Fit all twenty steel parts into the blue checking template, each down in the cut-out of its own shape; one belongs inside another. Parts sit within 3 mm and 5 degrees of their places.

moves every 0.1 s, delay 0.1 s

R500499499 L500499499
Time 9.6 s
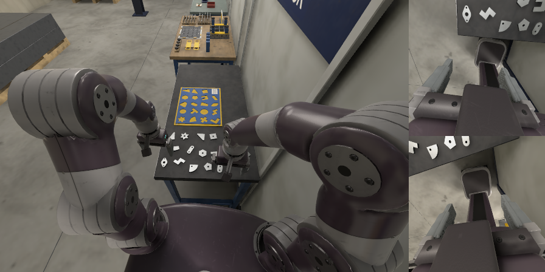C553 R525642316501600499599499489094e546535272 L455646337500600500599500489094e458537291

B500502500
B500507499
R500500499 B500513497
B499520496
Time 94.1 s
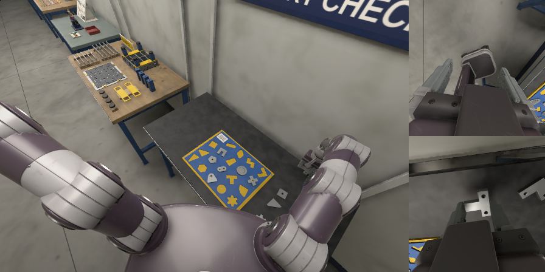C553 R640709351500600500574500433049e606603314 L396673301500600500563500578094e420552289

R439492492499462500500
R435495491499459500500
R435496491499459500500
R435497491499459501500
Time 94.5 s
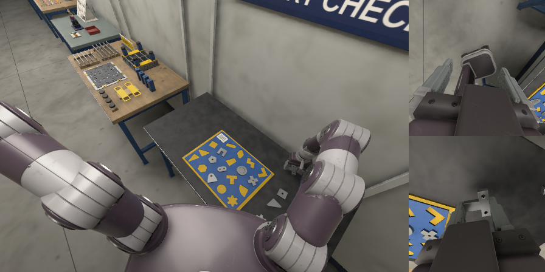C553 R616705348501600500598499479049e595588317 L396673301500600500563500578094e420552289

R435498491499459501500
R436499491500459501500
R435500491500459501500
R435501491500459500500
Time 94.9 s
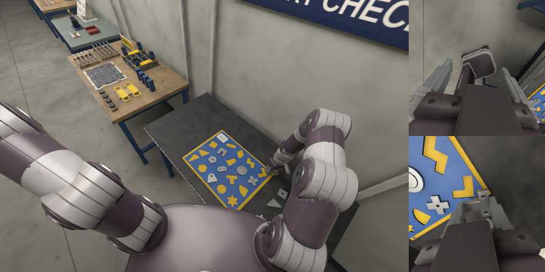C553 R589704344500600500593500538049e580582321 L396673301500600500563500578094e420552289

R435501491500459500500
R435502491499459501500
R436503491499460501500
R440504491500462501500e452502505 Le501500500
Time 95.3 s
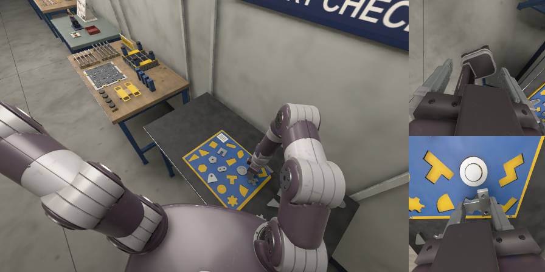C553 R562705340501600500555500583049e560580323 L396673301500600500563500578094e420552289

R447503492500466501500
R463502494500476501500
R479501496500486500500
R492500498
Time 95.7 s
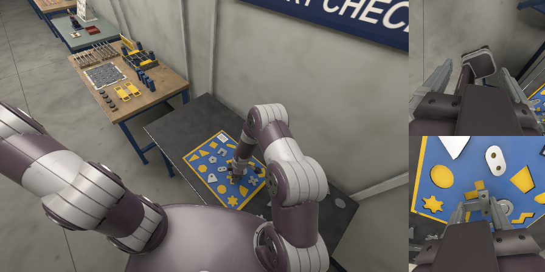C553 R541707337500600500511500599049e543581324 L396674301500600500563500578094e421553289

hold
hold
hold
hold
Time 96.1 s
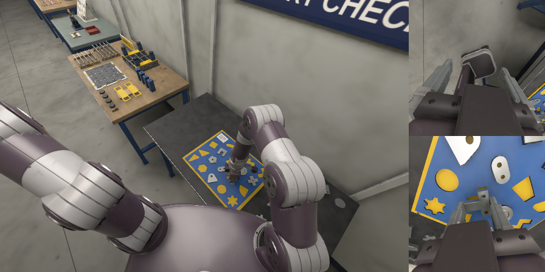C553 R539707336500600500507500600049e541581324 L396674301500600500563500578094e421552289

hold
hold
R502499500
hold
hold
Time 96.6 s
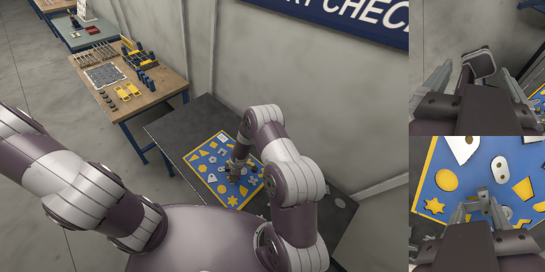C553 R539707337500600500507500600049e541581324 L396674301500600500563500578094e421552289

hold
R504506498
R507512497
R507514498
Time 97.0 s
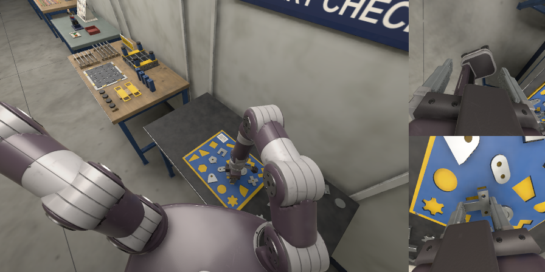C553 R540709337501600499507501600049e542582324 L396674301500600500563500578094e421552289

R504512499
R501509499
R500505499
R501503499
